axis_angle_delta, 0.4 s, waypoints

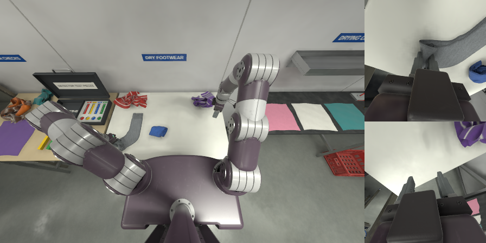R 470 -226 1013, 1 0 -100, 94 -35 1, 60. L 293 441 878, 14 -22 -97, 57 -78 26, 18. Base. Head 0 60. Camera 9 1 1688, 50 0 -87, 0 -100 0

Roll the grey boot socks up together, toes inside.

right position: 0.0 0.0 0.0
left position: 0.2 -0.2 0.0; rotation: -0.81 -0.59 0.00 6.0; gripper: 0.6
base: 0.0 0.0 0.0
